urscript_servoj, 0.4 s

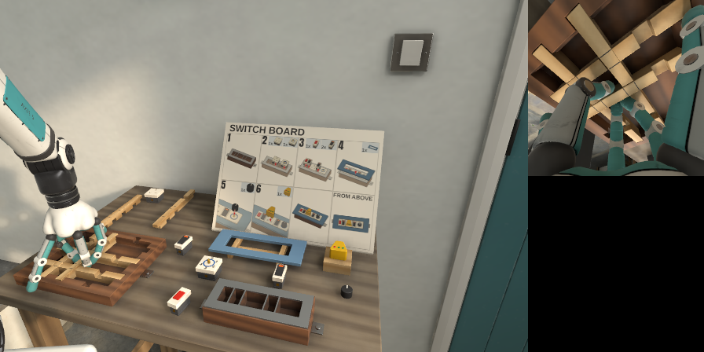R joints -9 11 127 -3 42 119, 458 53 27, 0 -4 -100, -32 -95 3, 14, tips 0 -17 148, 105 -34 135, 7 12 146, -7 12 147, -104 -33 137. Torso joints 547. Base. Camera -176 -328 497, 91 -5 -40, -6 -100 -2
servoj([-0.1508, 0.1892, 2.2219, -0.0497, 0.7385, 2.0853])
rq_move(232)
set_thumb([0.000, -0.017, 0.148])
set_index([0.105, -0.034, 0.135])
set_middle([0.007, 0.012, 0.146])
set_ring([-0.007, 0.012, 0.147])
set_little([-0.104, -0.033, 0.137])
set_torso([0.547])
set_base([0.000, 0.000, 0.0000])

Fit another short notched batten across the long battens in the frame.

servoj([-0.1478, 0.2005, 2.2165, -0.0426, 0.7433, 2.0776])
rq_move(216)
set_thumb([0.000, -0.023, 0.147])
set_index([0.104, -0.034, 0.136])
set_middle([0.012, 0.017, 0.146])
set_ring([-0.011, 0.017, 0.147])
set_base([0.000, 0.000, -0.0001])
